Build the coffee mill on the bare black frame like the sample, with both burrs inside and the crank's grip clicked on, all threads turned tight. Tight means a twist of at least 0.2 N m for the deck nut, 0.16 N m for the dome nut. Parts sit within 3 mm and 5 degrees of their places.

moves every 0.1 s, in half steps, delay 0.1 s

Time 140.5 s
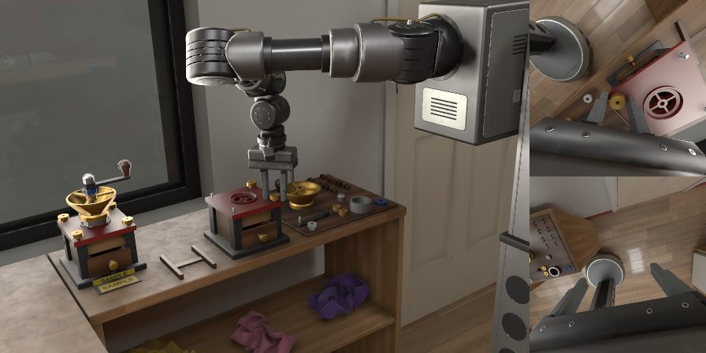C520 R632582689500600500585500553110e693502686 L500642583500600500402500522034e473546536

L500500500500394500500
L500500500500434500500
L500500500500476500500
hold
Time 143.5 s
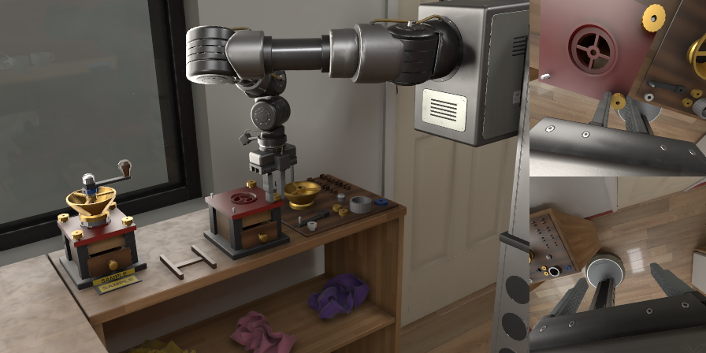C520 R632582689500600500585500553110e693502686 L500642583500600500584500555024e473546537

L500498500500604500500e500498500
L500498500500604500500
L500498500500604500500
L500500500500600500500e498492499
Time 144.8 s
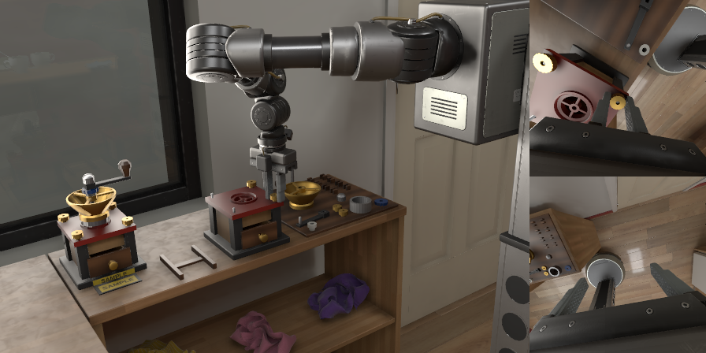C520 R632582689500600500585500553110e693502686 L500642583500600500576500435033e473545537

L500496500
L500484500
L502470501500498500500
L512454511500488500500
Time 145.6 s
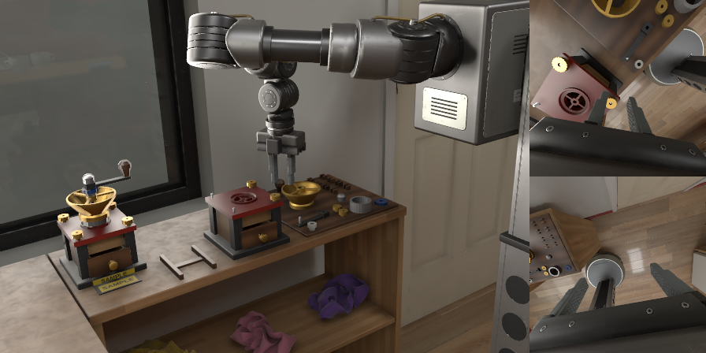C520 R632582689500600500585500553110e693502686 L507634589500600500590500455034e473540543

L561544559500434500500
L562546558501434498500
L561546555501434498500
L561546555500434500500
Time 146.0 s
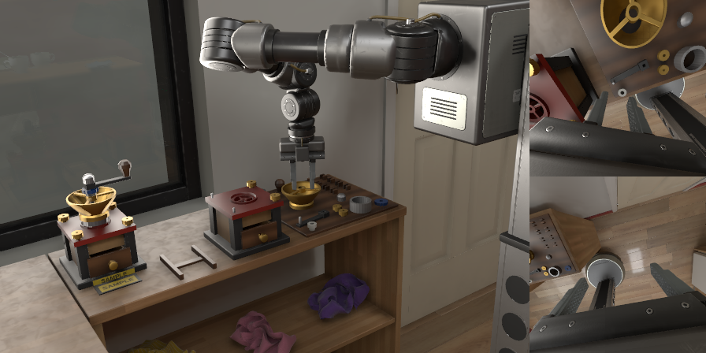C520 R632582690500600500585500553110e693502686 L519644602500600500600500502034e477545566

L561546557500434500500
L561548559500434500500
L559546556500436500500e547542574
L554542549500442500500e545536564
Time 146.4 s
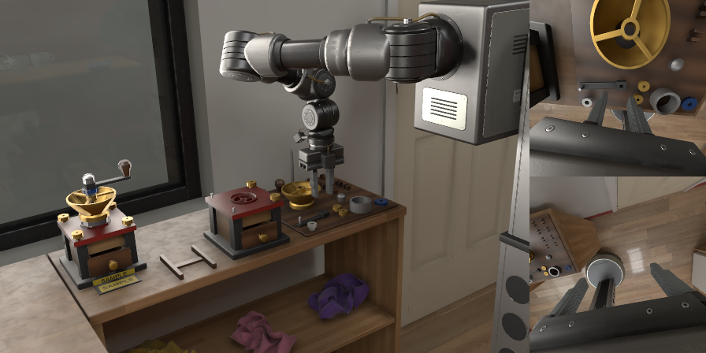C520 R632582690500600500585500553110e693502686 L533654614500600500587500548034e486554584

L544534541502452501500
L531524527502466501500
L518516516501480498500
L510508507501492498500
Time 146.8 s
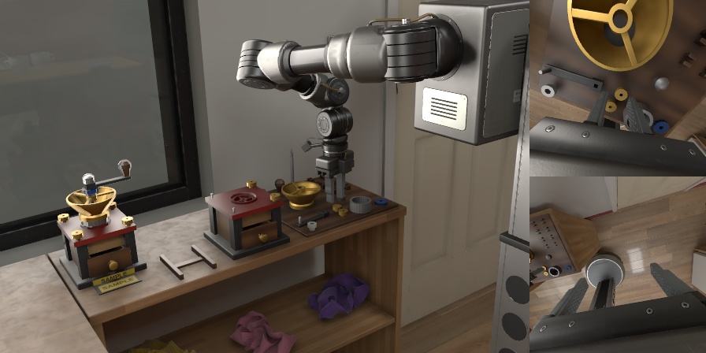C520 R632582690500600500585500553110e693502686 L541661622500600500568500573034e494561596

L501502503
L500500500500500500500
hold
hold
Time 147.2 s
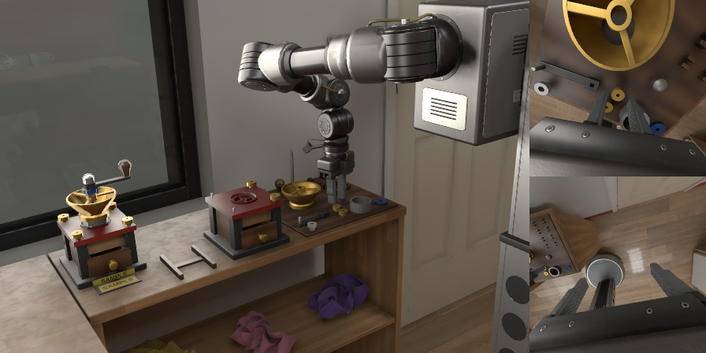C520 R632582689500600500585500553110e693502686 L542661623500600500566500575034e495562596

hold
hold
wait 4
L500510500
L501520498
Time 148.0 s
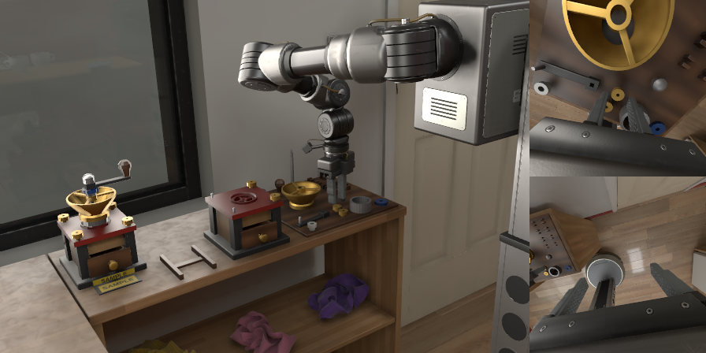C520 R632582689500600500585500553110e693502686 L542661623500600500567500575034e495562596

L503526499
L502526501
L500522500
L500516500
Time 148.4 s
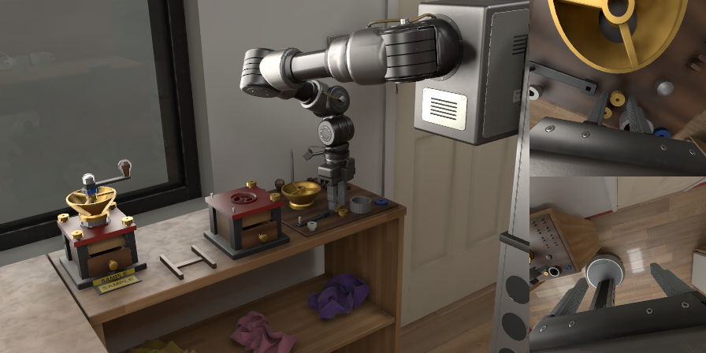C520 R632582689500600500585500553110e693502686 L542667622501600500567500575034e496566596

hold
hold
L500500500500500500466
hold
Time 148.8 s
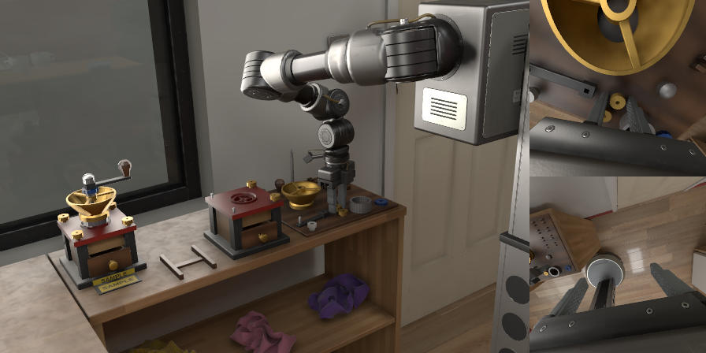C520 R632582689500600500585500553110e693502686 L542668623500600500567500575034e496568596

hold
hold
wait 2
L499482497500498500500
L494462495500492500500
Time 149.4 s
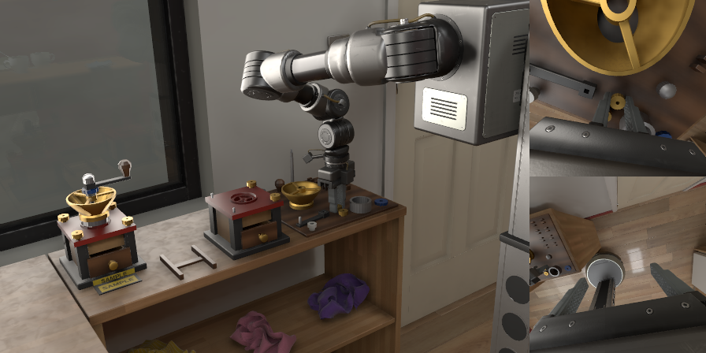C520 R632582689500600500585500553110e693502686 L542668623500600500567500575024e496568596

L475444482500474500500
L457434466500454500500e460450456
L443438454500440500500e454448442
L436448450500432500500
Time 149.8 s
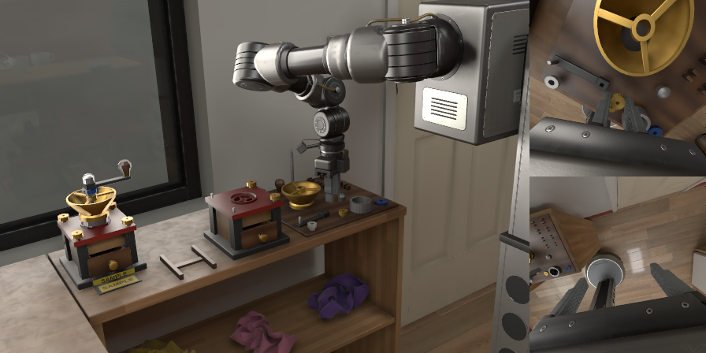C520 R633582690500600500585500553110e693502686 L537658619500600500552500586024e491560591

L434454449498430499500
L434454449498430499500
L436454450499430502500
L436454450499430502500
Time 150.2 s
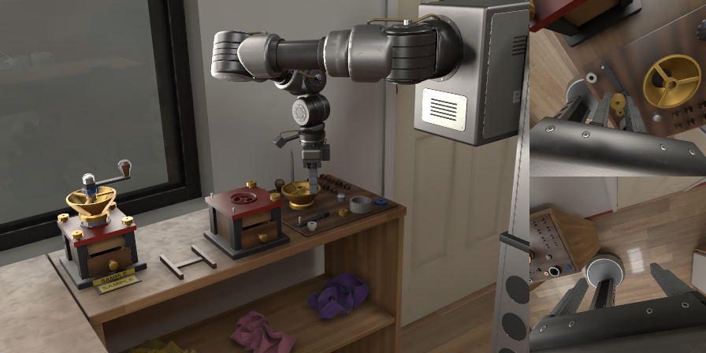C520 R632582689500600500585500553110e693502686 L523647608501600500503499600024e480552574

L436454450498430499500
L435456448498430499500e476464404
L434456449500430500500e488460412
L436458450500430500500e492458412
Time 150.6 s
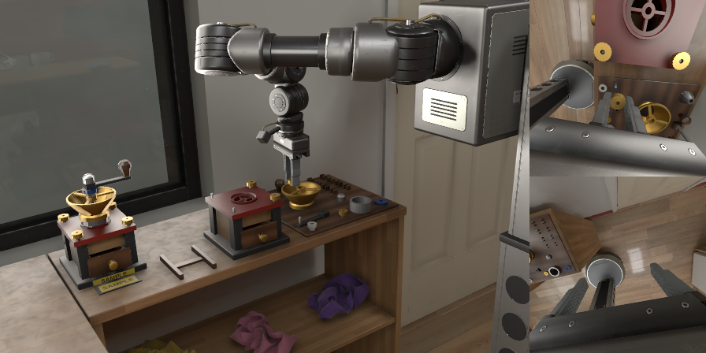C520 R632582689500600500585500553110e693502686 L509637598500600500453500588024e474545554

L436470450500430500500
L436484450498430499500
L436496450497430501500
L435500452499432502500
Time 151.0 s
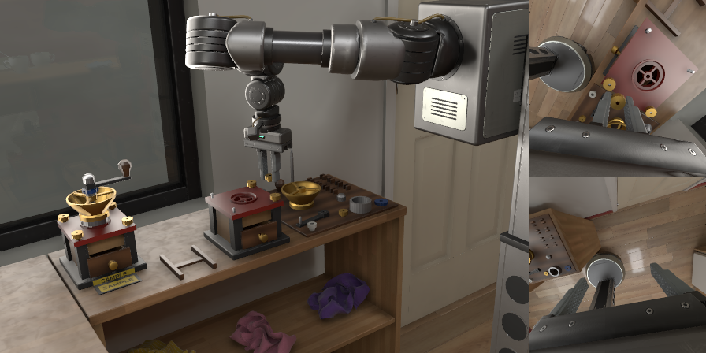C520 R633582689500600500585500553110e693502686 L495631587501600500415500552024e473540535

L434502449500430500500
L436504450500432500500
L443510454499438502500
L452518461499448502500
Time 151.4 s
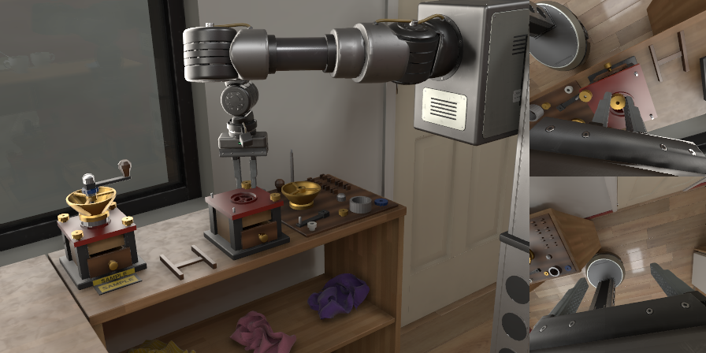C520 R632582689500600500585500553110e693502686 L481631576501600500400501503024e474543519

L471524478500468500500
L487524491500486500500e502502496
L496514498
hold
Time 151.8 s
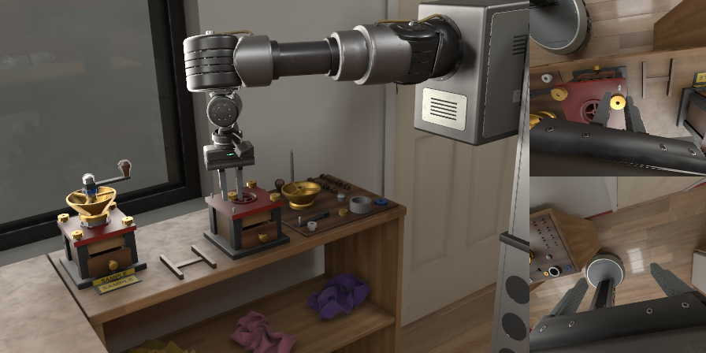C520 R632582689500600500585500553110e693502686 L474636571501600500403501477024e475545514

L502500501
hold
hold
hold
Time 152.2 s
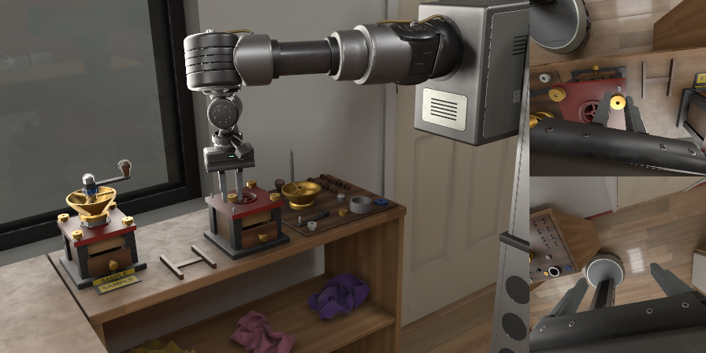C520 R632582689500600500585500553110e693502686 L474636571500600500403500477024e475545515

hold
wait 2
L503502490
L505506482
L507506483
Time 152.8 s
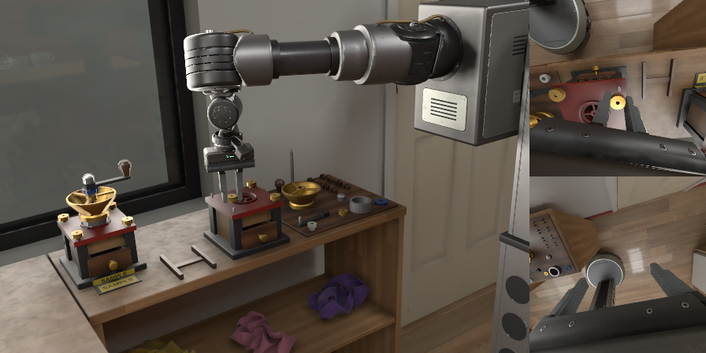C520 R632582689500600500585500553110e693502686 L474637570500600500403500477024e475545514

L505506491
L501508498
L500510500
L500510500
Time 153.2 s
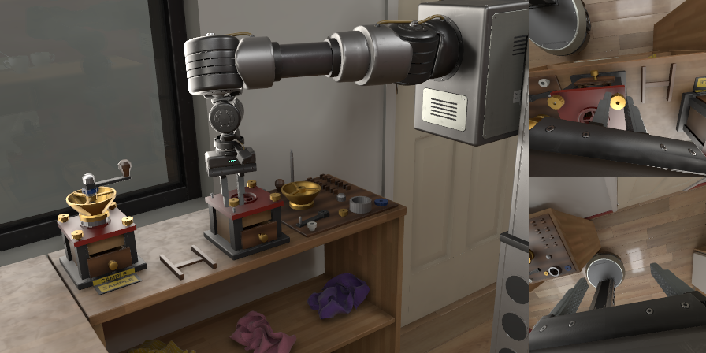C520 R632582689500600500585500553110e693502686 L475638568500600500403500477024e476546512

L500508500
hold
hold
L500500500
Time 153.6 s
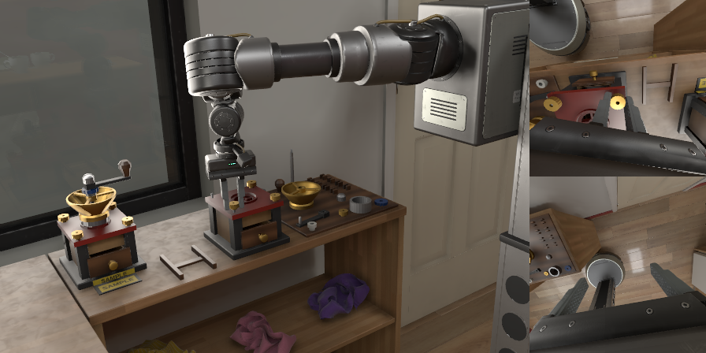C520 R632582689500600500585500553110e693502686 L475640568500600500403500477024e476547513

hold
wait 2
L501504498
L501510498
L500508500
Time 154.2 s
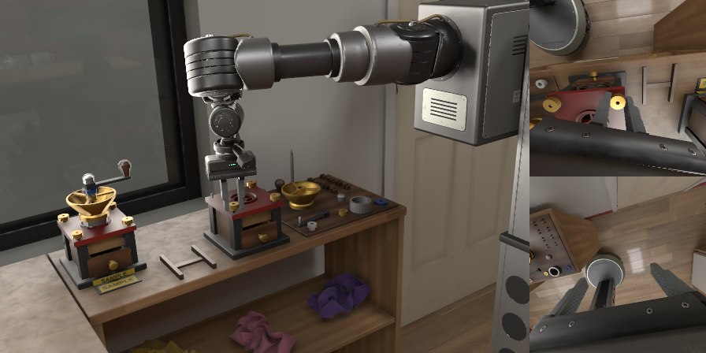C520 R632582689500600500585500553110e693502686 L475641568500600500403500477024e476547513

hold
hold
L501500498500546500500
L501500498500592500500
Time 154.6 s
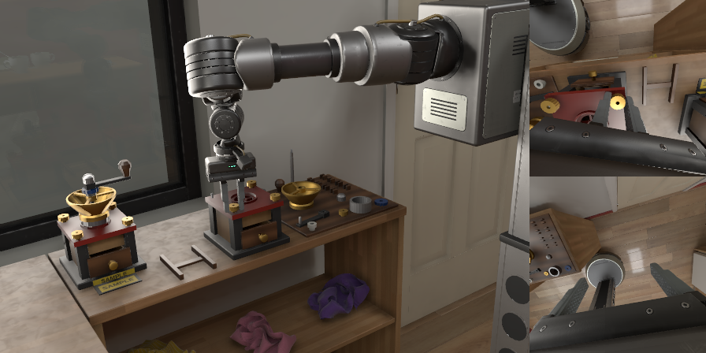C520 R632582689500600500585500553110e693502686 L475641568500600500402500480024e476547513

L501500498500612500500
L501500498500614500500e501494503
L503500499500614500500
L503500499500614500500
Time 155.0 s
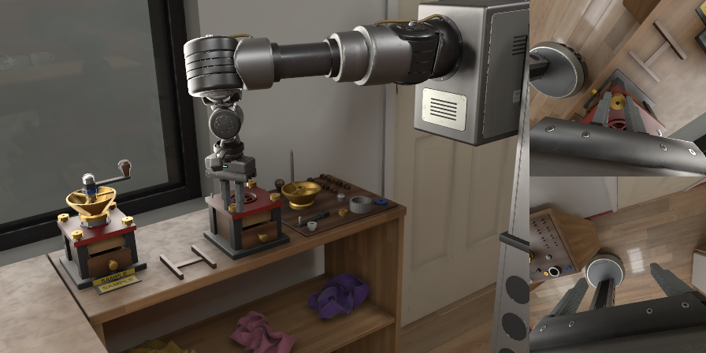C520 R632582689500600500585500553110e693502686 L475641568500600500418500558024e476547513

L503500499500612500500
L503500499500614500500e500494504
L503500499500614500500
L503500499502614501500
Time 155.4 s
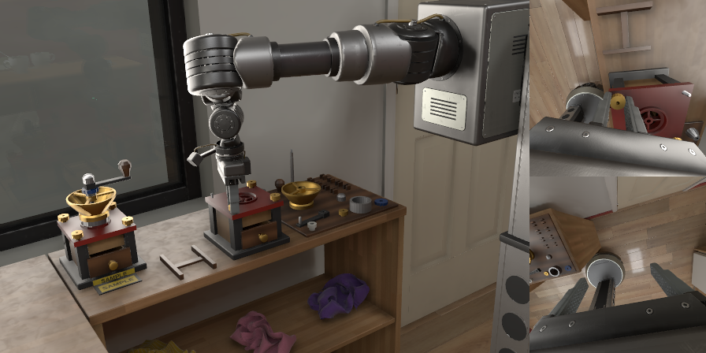C520 R632582689500600500585500553110e693502686 L475641568500600500487500599024e475546513

L503500499502614501500
L503500499500614500500
L503500499500614500500e500494500
L501500498500612500500
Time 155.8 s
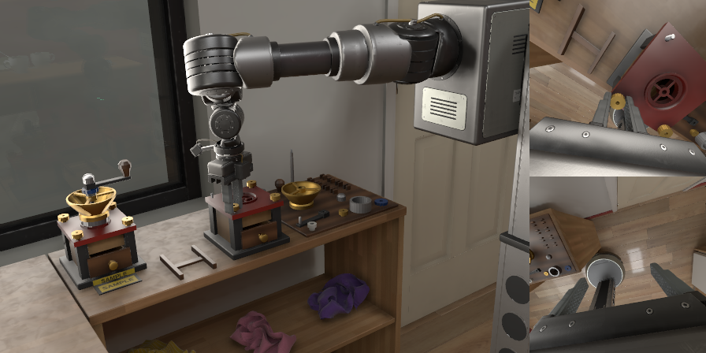C520 R632582689500600500585500553110e693502686 L475641568500600500565500576024e475546513

L501500498500612500500
L501500498500614500500
L501500498500614500500
L501500498500614500500
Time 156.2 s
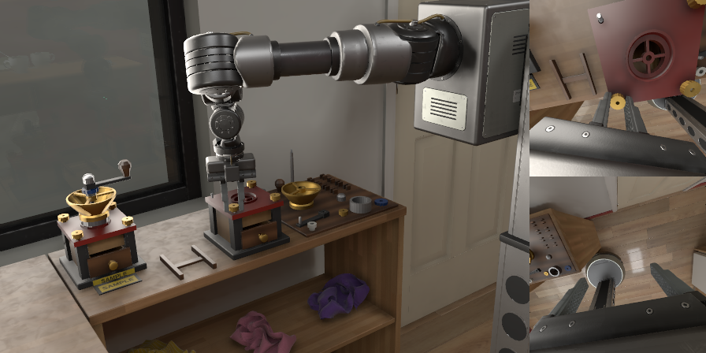C520 R632582690500600500585500553110e693502686 L475642568500600500600500503024e475546513

L501500498500612500500
L501500498500614500500
L501500498500614500500
L501500498500606500510
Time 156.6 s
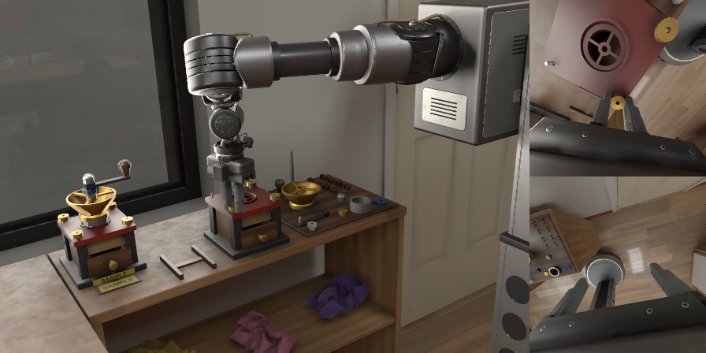C520 R632582690500600500585500553110e693502686 L475642568500600500569500428024e475546513

L501500498500566500500
L501500498500524500500
hold
hold
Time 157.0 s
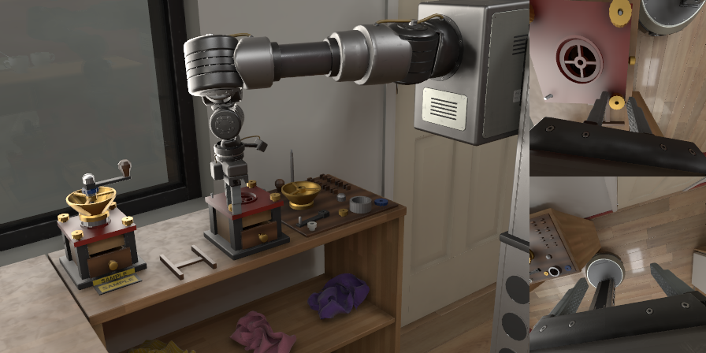C520 R632582689500600500585500553110e693502686 L475642568500600500535500406034e475547513

hold
L499500502500454500500e501496503
L500500500500408500500
L500498500500388500500
L500500500500386500500
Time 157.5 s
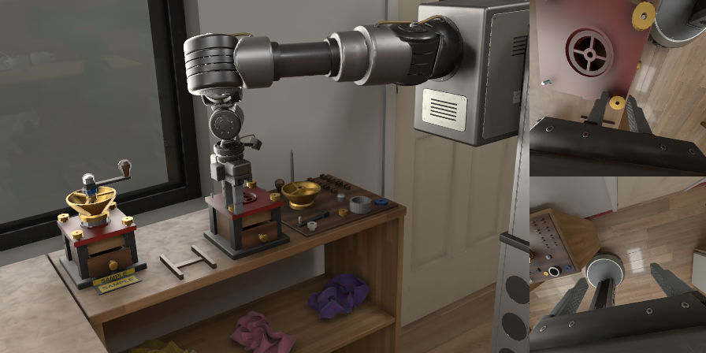C520 R632582689500600500585500553110e693502686 L475642568500600500563500423034e475546513

L500500500500386500500e501498503
L501500498500388500500
L500500500500388500500
L500500500500386500500
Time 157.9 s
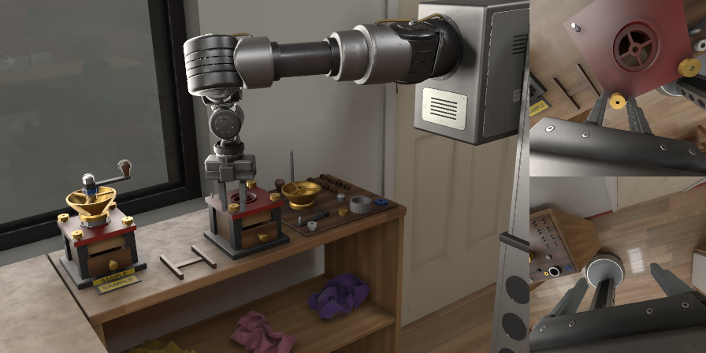C520 R632582689500600500585500553110e693502686 L475642568500600500600500495034e475547513

L500498500500386500500
L500500500500388500500e502498501
L500500500500388500500
L500500500500386500500
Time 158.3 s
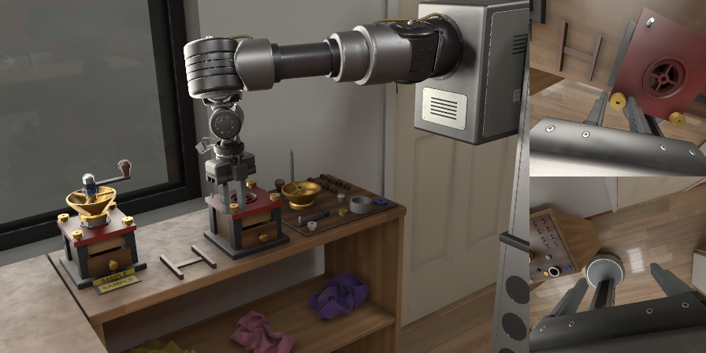C520 R632582689500600500585500553110e693502686 L475642568500600500571500570034e476547513

L501500498500386500500
L500500500500388500500
Re501500498 L500500500500386500500e498496504
L500500500500386500500
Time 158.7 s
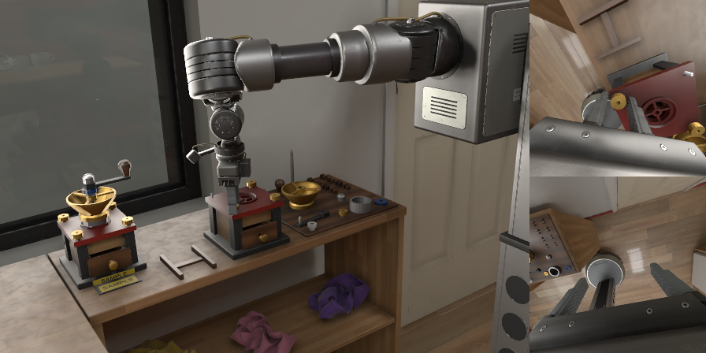C520 R632582689500600500585500553110e693502686 L475642568500600500496500600034e476548512

L502498501500386500500
L503500499500386500500
L500500500500386500500
L500500500501388498500
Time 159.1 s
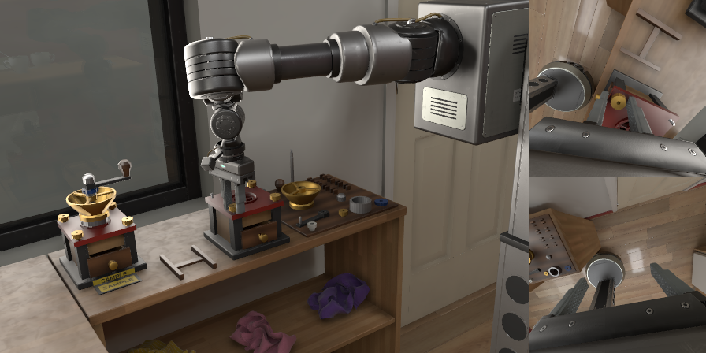C520 R632582689500600500585500553110e693502686 L475642568499600500423499563034e476548513

Re501500498 L500500500501386498500e499496502
L500500500500386500500
L499498502500386500500
L500498500500388500500
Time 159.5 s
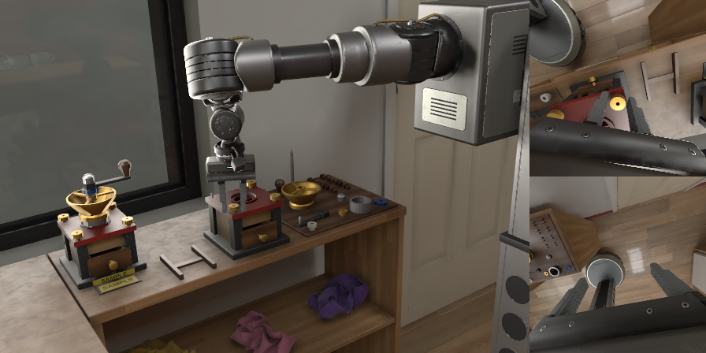C520 R632582689500600500585500553110e693502686 L475642568500600500401500485034e476548513

L500500500500386500500
L500500500501394498500
L500500500501434498500
L501500498500474500500
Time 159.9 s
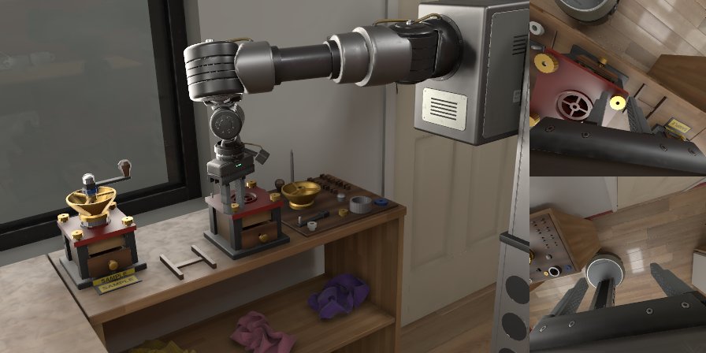C520 R632582689500600500585500553110e693502686 L475642568500600500443500418034e476549512

hold
L500500500500500500466
hold
hold
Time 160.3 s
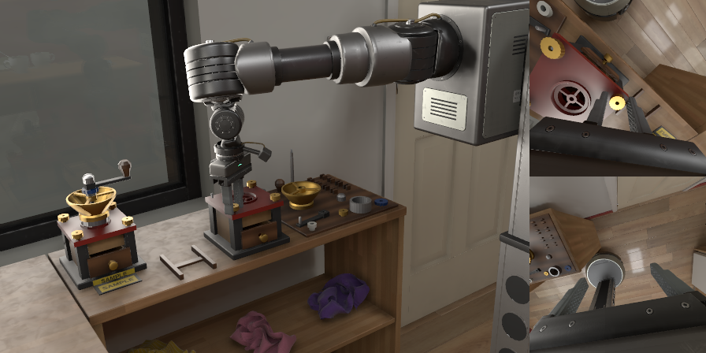C520 R632582689500600500585500553110e693502686 L475642568500600500453500412033e476549512

hold
hold
hold
L500500500500548500500e497492501
L500500500500594500500
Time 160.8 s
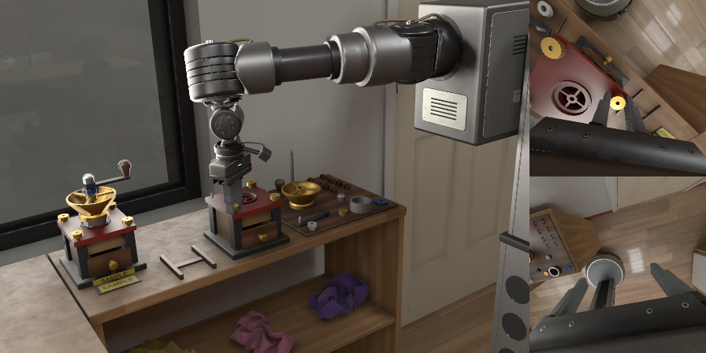C520 R632582689500600500585500553110e693502686 L475642568500600500449500414024e476549512

L500500500500610500500
L500500500500612500500
L500500500499614502500
L501500498499614502500e500496500
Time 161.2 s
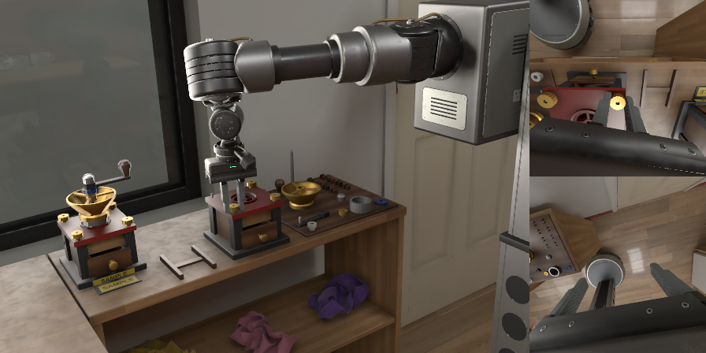C520 R632582689500600500585500553110e693501686 L475642568500600500403500478024e476549512

L501500498500614500500
L501500498500614500500
L501500498500614500500
L503500499500614500500e499494502
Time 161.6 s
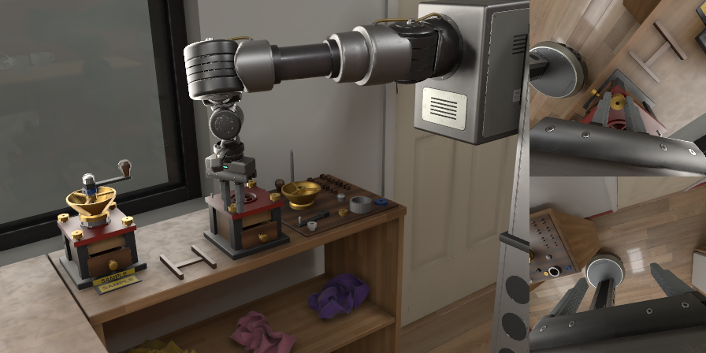C520 R632582690500600500585500553110e693501686 L475642568500600500418500557024e476549513

L503500499500612500500
L503500499500614500500
L503500499500614500500
L503500499500614500500e501496498
